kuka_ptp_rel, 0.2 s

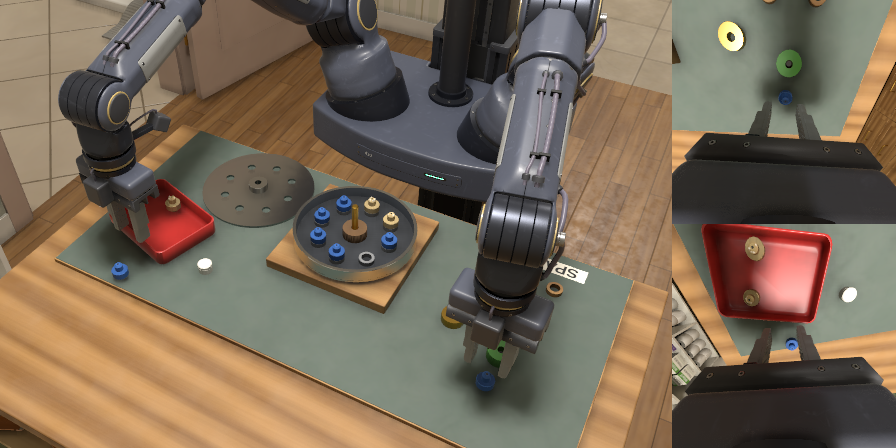R joints -1 52 -2 50 -18 78 10, 634 -244 72, -1 0 -100, 11 99 0, 35. L joints -9 48 -30 59 2 73 -14, 603 307 70, 0 0 -100, 3 100 0, 35. Torso joints 498. Base. Camera 1171 414 822, -63 -36 -69, -49 87 -1

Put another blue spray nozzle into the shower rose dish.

R: PTP_REL {A1 0.14, A2 7.62, A3 0.61, A4 -14.41, A5 -0.08, A6 6.76, A7 -5.06}
L: PTP_REL {A1 -0.04, A2 -0.07, A3 -0.01, A4 0.11, A5 -0.02, A6 -0.05, A7 0.00}
